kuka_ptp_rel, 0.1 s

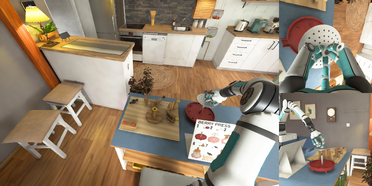R joints 26 38 86 32 39 4, 722 -227 235, 46 14 -87, 57 -80 17, 24, tips 0 -19 147, 20 -6 147, 12 17 148, -12 16 147, -17 -6 146. Torso joints 726. Base. Camera 25 200 877, 71 13 -69, 18 -98 0

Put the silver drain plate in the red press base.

PTP_REL {A1 0.01, A2 0.19, A3 -0.05, A4 0.09, A5 -0.11, A6 -0.12}
GRIP(8.7)
